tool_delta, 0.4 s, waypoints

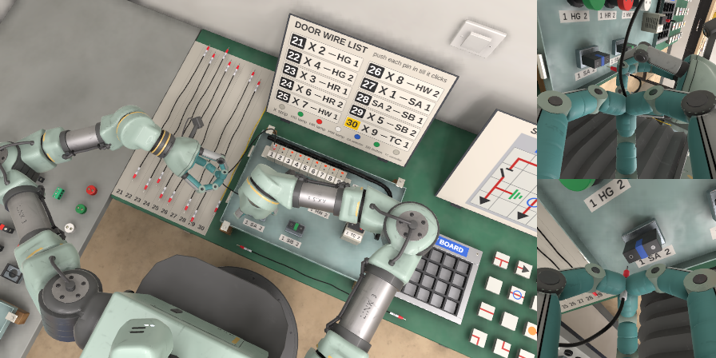R -42 1076 235, -14 99 7, 10 8 -99, 0, tips 0 -9 131, 6 4 131, -6 5 132. L -111 1011 284, 78 53 -34, 63 -69 35, 0, tips 0 6 133, 6 -4 134, -7 -4 134. Base. Camera 1196, 0 96 27, 100 0 0

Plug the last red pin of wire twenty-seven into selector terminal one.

R503501505499501500511t500516487i480489479m521485476 L500500501500500500500t500495497i494504496m506504495 B500500500
